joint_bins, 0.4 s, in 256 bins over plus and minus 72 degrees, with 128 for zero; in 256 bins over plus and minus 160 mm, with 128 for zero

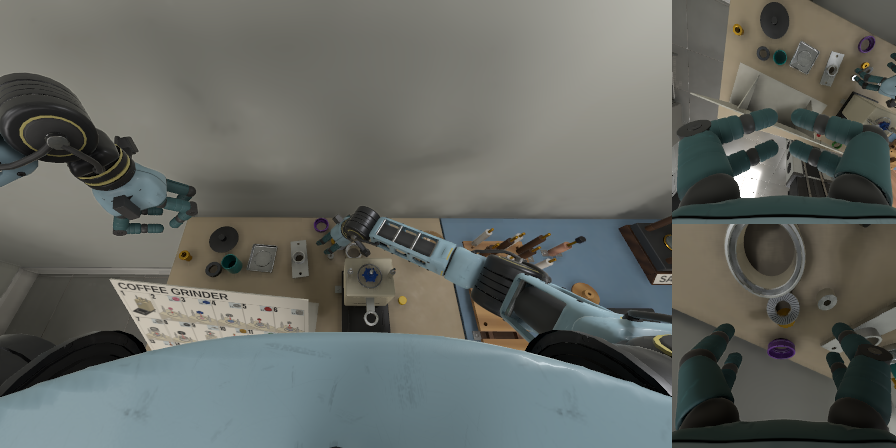R joints 31 17 -70 75 -150 50 103, 461 0 798, 30 29 -91, -70 71 0, 102, tips 19 -60 131, 19 58 131, -19 58 131, -19 -58 131. L joints 120 87 -117 137 -87 92 -21, 333 299 1126, 0 0 -100, 34 -94 0, 11, tips 19 14 109, 19 -13 109, -19 -13 109, -19 13 109. Torso joints 842. Base. Head 0 62. Camera 117 2 1523, 47 0 -88, 0 -100 0

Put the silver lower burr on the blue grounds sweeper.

128 128 128 128 128 128 128 224 128 136 128 128 119 127 128 119 127 128 137 127 128 128 128 128 128 128 128 25 128 128 128 128 128 128 128 128 128 128 128 128 128 128 128 128 128 128
